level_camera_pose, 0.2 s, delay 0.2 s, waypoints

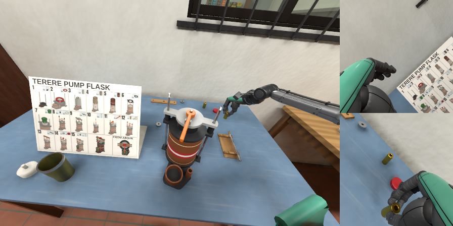R 357 388 494, 0 100 0, -19 0 98, 10, tips 16 33 124, 24 57 126, 6 59 125, -10 42 56, -22 42 51. L -455 -1 104, 10 93 35, -28 36 -89, 96, tips 15 12 123, 21 -106 124, 4 -106 125, -13 -107 122, -28 -104 102. Base. Head -19 27. Camera 470, 5 64 77, 100 -8 0
R589597373500600500481500598010t500500500i500500500m500500500r500500500l500500500 L386500276510593535472536411096t500500500i500500500m500500500r500500500l500500500 B500500500 E500500

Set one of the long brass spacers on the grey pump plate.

R586579370500600500463500593000t501515495i498492497m500492496 L386500276510593534473535411096 B500501500 E502501
